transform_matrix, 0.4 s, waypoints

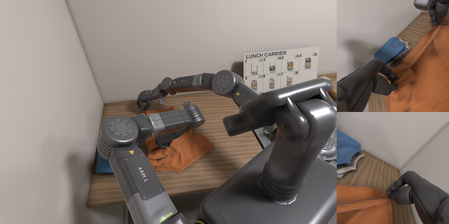R 739 -60 44, 20 19 -96, 71 65 27, 0, tips 13 40 125, 23 45 124, 6 52 126, -10 43 56, -22 42 51. L 457 -4 65, 4 6 -100, -61 -79 -7, 0, tips 13 -36 125, 25 -47 125, 7 -50 126, -10 -43 56, -22 -41 51. Base. Camera 13 264 764, 60 -40 -69, -59 -80 -4
right matrix: -0.673 0.713 0.197 0.739 0.739 0.647 0.186 -0.060 0.006 0.271 -0.963 0.044; gripper: 0.000; thumb: 0.013 0.040 0.125; index: 0.023 0.045 0.124; middle: 0.006 0.052 0.126; ring: -0.010 0.043 0.056; little: -0.022 0.042 0.051
left matrix: 0.791 -0.611 0.036 0.457 -0.612 -0.789 0.056 -0.004 -0.006 -0.066 -0.998 0.065; gripper: 0.000; thumb: 0.013 -0.036 0.125; index: 0.025 -0.047 0.125; middle: 0.007 -0.050 0.126; ring: -0.010 -0.043 0.056; little: -0.022 -0.041 0.051
base: 0.000 0.000 0.000

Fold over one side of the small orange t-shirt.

right matrix: -0.689 0.700 0.188 0.736 0.725 0.665 0.178 -0.068 -0.001 0.259 -0.966 0.042; thumb: 0.022 0.086 0.097; index: 0.017 0.028 0.114; middle: 0.004 0.030 0.111; ring: -0.010 0.043 0.055; little: -0.021 0.041 0.052
left matrix: 0.805 -0.593 0.026 0.450 -0.593 -0.804 0.040 -0.017 -0.003 -0.047 -0.999 0.059; thumb: 0.017 -0.059 0.116; index: 0.021 -0.038 0.121; middle: 0.005 -0.037 0.119; little: -0.022 -0.042 0.051
